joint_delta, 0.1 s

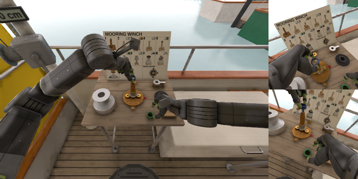R joints 94 57 -93 141 -136 67 -78, 402 -97 51, 0 39 -92, 100 0 0, 29, tips 15 16 125, 15 77 126, 7 44 74, -10 40 66, -22 39 59. L joints 82 26 -55 112 52 -92 78, 520 13 165, 1 -38 -92, -100 -2 0, 17, tips 15 -24 124, 16 -67 125, 6 -45 63, -10 -41 57, -22 -41 52. Torso joints 188. Base. Head 0 38. Camera 156 -1 470, 68 0 -74, 0 -100 0

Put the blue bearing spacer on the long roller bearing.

R500500500500500500500499t500500500m500500500r500500500l500500500 L483504496509492512502485t501484496i501515495m500500499r499499499l500499500 E501500
